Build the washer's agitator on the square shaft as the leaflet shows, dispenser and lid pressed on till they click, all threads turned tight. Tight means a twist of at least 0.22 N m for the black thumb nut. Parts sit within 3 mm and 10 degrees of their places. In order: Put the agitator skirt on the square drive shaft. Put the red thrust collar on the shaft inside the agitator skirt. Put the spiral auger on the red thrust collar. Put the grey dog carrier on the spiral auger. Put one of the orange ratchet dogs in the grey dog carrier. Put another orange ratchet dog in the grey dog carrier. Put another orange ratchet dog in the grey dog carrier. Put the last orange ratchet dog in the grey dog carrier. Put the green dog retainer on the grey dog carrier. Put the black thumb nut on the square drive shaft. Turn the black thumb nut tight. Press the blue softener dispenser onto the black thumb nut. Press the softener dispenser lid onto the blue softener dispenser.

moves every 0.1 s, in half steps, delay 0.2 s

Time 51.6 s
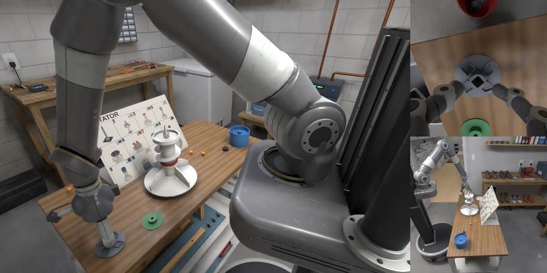C529 R424638349499600501441499581042t500466676i530625657m500531678r470622659e473483336

R502520501t500504500
R502510501t500504500m500496500
R500502500t500504500m500496500
Rt500504500m500496500
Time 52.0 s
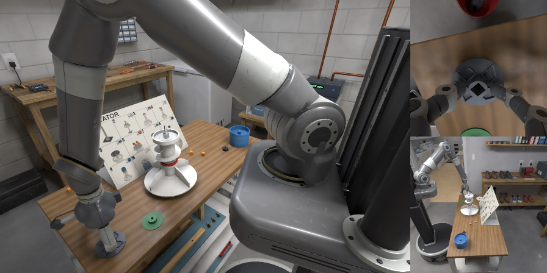C529 R425644349500600501441499581034t500470676i530625657m500527678r470621660e469487337

Rt500504500m500496500
Rt500504500m500496500
Rt500502500m500496499
Rt500509497i500496503m500485495r500499500
Rt500516494i500493506m500475489r500496503
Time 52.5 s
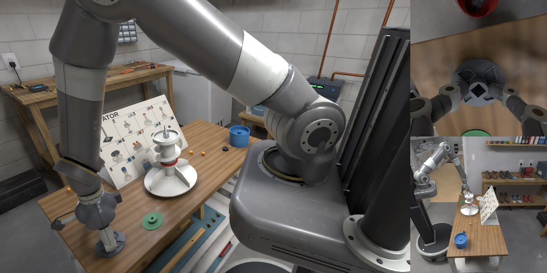C529 R424644349499600501441498581026t500474676i530625657m500523678r470621660e469487337

R500496500t500518493i500493506m500473488r500493505
R502474501t500519493i500492506m500472488r500495504
R502450504500502500500i500492506r500497502
R505426511500504500500t500517494i500492506r500499501
